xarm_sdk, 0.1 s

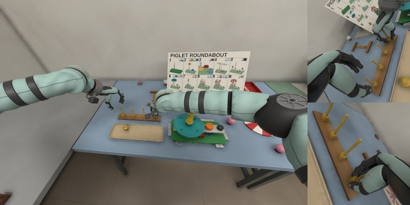R 611 104 25, 0 0 -100, 86 51 0, 9, tips 13 27 104, 20 48 105, 6 49 105. L 566 276 129, 0 -1 -100, -89 45 0, 41, tips 12 -13 104, 20 -66 105, 6 -66 105. Base. Head 11 26. Camera 229 19 470, 73 17 -67, 18 -98 -5
right.set_servo_cartesian([610.9, 104.4, 25.5, 180.0, -0.3, 120.8])
right.set_gripper_position(97)
right.move_thumb(12.9, 27.1, 104.2)
right.move_index(20.0, 48.5, 105.2)
right.move_middle(5.5, 49.4, 105.4)
left.set_servo_cartesian([566.0, 276.5, 129.1, -179.8, -0.4, -117.1])
left.set_gripper_position(429)
left.move_thumb(12.2, -12.6, 104.4)
left.move_index(20.4, -65.9, 105.2)
left.move_middle(5.6, -65.8, 105.1)
base.move(0.0, 0.0, 0.0)
head.move(10.9, 26.2)

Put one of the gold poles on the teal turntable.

right.set_servo_cartesian([613.9, 100.7, 50.0, 179.9, -0.3, 120.8])
right.set_gripper_position(0)
right.move_thumb(13.8, 35.2, 102.0)
right.move_index(19.2, 44.5, 103.8)
right.move_middle(5.4, 46.4, 103.9)
left.set_servo_cartesian([565.9, 276.6, 129.2, -179.9, -0.4, -117.1])
left.set_gripper_position(434)
left.move_thumb(12.3, -12.5, 104.4)
left.move_index(20.4, -66.2, 105.2)
left.move_middle(5.5, -66.1, 105.0)
base.move(0.0, -0.1, 0.0)
